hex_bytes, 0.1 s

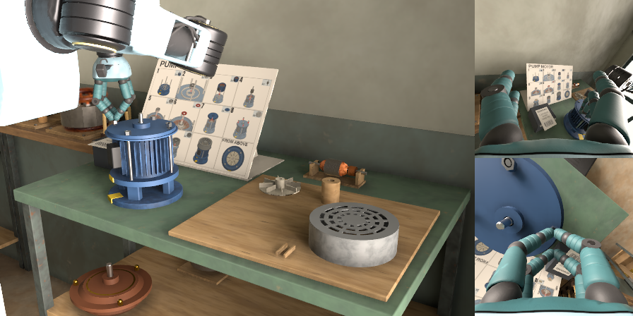R -289 280 1174, 1 100 0, -100 1 2, 0, tips 20 -6 130, 19 7 130, -19 5 130, -19 -5 130. L -515 68 1336, 93 7 35, 36 -31 -88, 112, tips 19 66 131, 19 -66 131, -19 -66 131, -19 66 131. Base. Camera 472, 0 32 95, 100 1 0

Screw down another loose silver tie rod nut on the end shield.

8008008008007FF82BFFF800800800800800800800800800800800800800800800800800800000800800800800800800800800800800800800800800800
